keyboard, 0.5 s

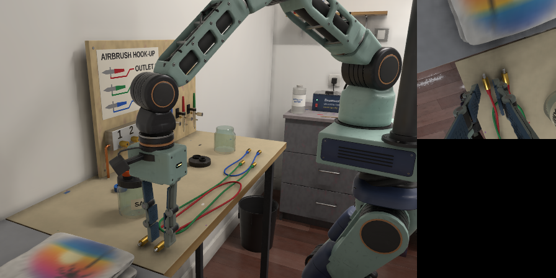R -94 371 595, 0 100 1, -87 0 49, 28. Base. Camera 407, 0 29 96, 100 0 0

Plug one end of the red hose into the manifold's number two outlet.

> f12 s1
